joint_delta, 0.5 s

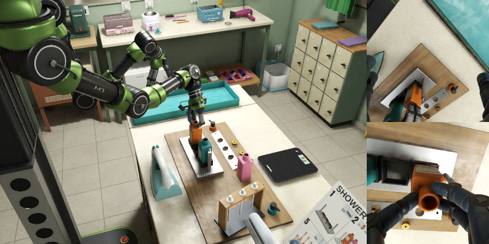R joints -37 39 50 -32 -102 -71, 580 97 164, -3 9 -100, -25 96 9, 14, tips 0 -18 144, 12 13 146, -12 15 145. L joints 4 1 128 -22 -95 -153, 469 290 294, 0 0 -100, 77 64 0, 126, tips 0 75 145, 12 -74 147, -12 -74 147. Torso joints 823. Base. Camera 236 -979 1006, 21 78 -59, 96 -28 -3

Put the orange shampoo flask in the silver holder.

R501511454503530519486t500526487i500475487m500476488 L501503496500501500500 B500500500
